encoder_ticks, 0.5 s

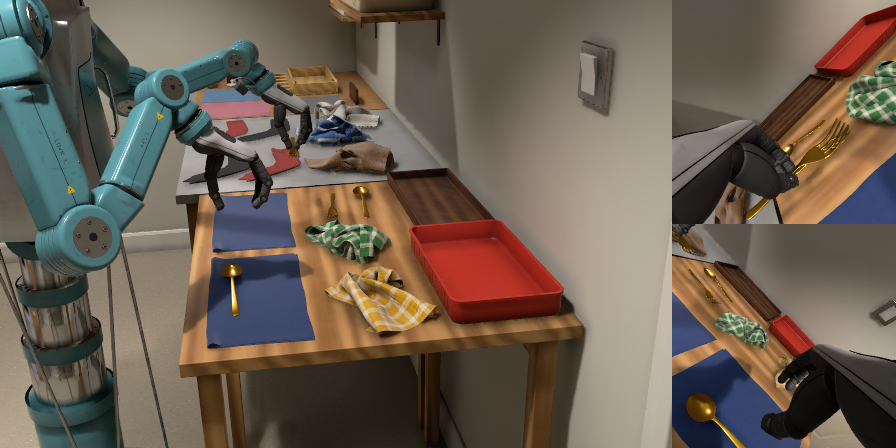R joints 14 21 -39 140 -3 -106 42, 353 -123 175, 0 -1 -100, 100 2 0, 46, tips 15 16 124, 21 77 125, 4 77 125. L joints 24 39 -18 106 34 -75 19, 508 303 151, 0 0 -100, -99 11 0, 2, tips 15 -38 124, 20 -54 125, 4 -55 125. Torso joints 388. Base. Camera 301 -1350 603, 17 92 -37, 98 -19 -3
2209,2282,1600,3639,2016,839,2523,46,15,16,124,21,77,125,4,77,125,2325,2494,1841,3255,2431,1196,2260,2,15,-38,124,20,-54,125,4,-55,125,388,0,0,2048

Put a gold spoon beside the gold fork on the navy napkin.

2211,2279,1597,3637,2015,837,2523,46,15,16,124,21,77,125,4,78,125,2325,2494,1842,3251,2433,1198,2258,0,17,-56,117,20,-42,120,4,-49,122,388,-36,-104,2048
